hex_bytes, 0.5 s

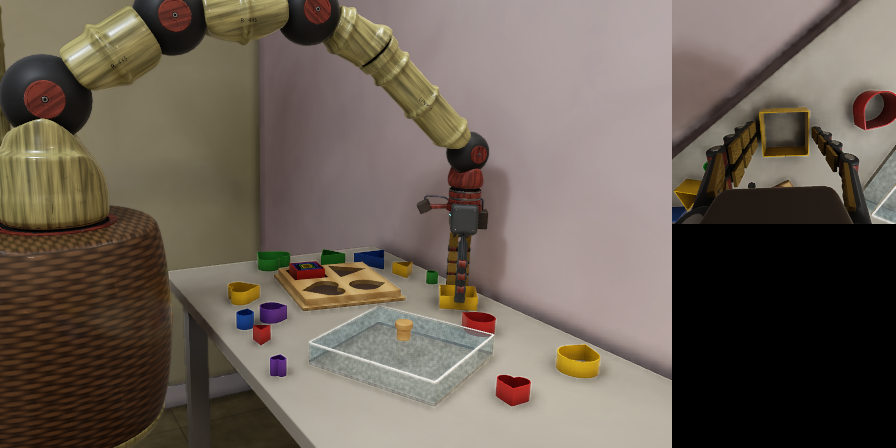R 260 410 1242, 0 100 0, -14 0 -99, 87. Base. Camera 446, 0 22 98, 100 -2 0

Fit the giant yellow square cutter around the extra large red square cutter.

7FB803819800800800738800800800
